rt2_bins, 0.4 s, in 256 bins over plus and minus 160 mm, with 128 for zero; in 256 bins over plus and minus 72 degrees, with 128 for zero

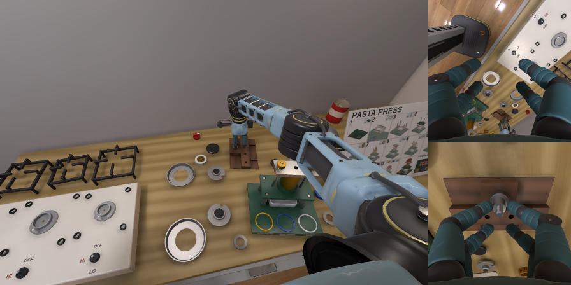R 580 -417 65, -6 -9 -99, 85 -52 0, 17, tips 19 -16 131, 19 17 131, -19 17 131, -19 -17 131. L 303 240 424, 0 0 -100, 94 33 0, 49, tips 19 33 131, 19 -33 131, -19 -33 131, -19 33 131. Base. Head -29 46. Camera 125 -39 669, 61 -33 -72, -48 -88 0

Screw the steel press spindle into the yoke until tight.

0 128 128 128 128 128 128 255 128 141 122 128 107 118 128 107 118 128 149 118 128 128 128 128 128 128 141 128 128 128 128 128 128 128 128 128 128 128 128 128 128 128 128 128
